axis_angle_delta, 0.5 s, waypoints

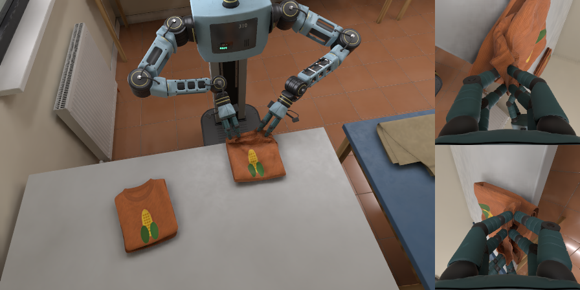R 467 -67 849, 77 16 -62, -61 -7 -79, 0, tips 19 1 130, 19 17 129, -19 9 132, -19 -7 133. L 470 61 850, 45 -65 -61, 52 -36 77, 0, tips 19 5 132, 19 -11 132, -19 -6 133, -19 8 132. Base. Camera 1074 -167 1753, -53 2 -84, 15 99 -6

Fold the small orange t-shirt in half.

right position: -1.1 0.0 -0.7; rotation: -0.09 -1.00 0.00 5.5; thumb: 0.0 2.3 -1.7; index: 0.0 -3.7 -2.2; middle: 0.0 -4.1 -3.3; ring: 0.0 4.1 -3.4
left position: -1.1 0.0 -0.7; rotation: 0.00 -1.00 0.01 8.0; thumb: 0.0 -2.9 -2.0; index: 0.0 4.3 -3.3; middle: 0.0 4.2 -3.5; ring: 0.0 -4.0 -3.2
base: 0.0 0.0 0.0
